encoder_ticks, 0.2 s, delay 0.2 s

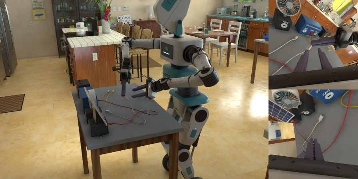R joints 94 35 -110 110 -109 29 111, 483 34 113, 30 64 -71, -30 -64 -71, 3. L joints 70 73 -103 135 -2 -15 -59, 424 92 133, 57 -72 -40, -30 -63 71, 38. Torso joints 375. Base. Camera 897 1615 736, -28 -90 -34, -95 31 -3
3112,2444,798,3303,804,2374,3314,3,2841,2879,880,3584,2021,1872,1378,38,375,0,0,2048

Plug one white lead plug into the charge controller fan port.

3125,2442,788,3305,809,2368,3319,0,2857,2882,871,3588,2035,1870,1370,38,372,0,0,2048
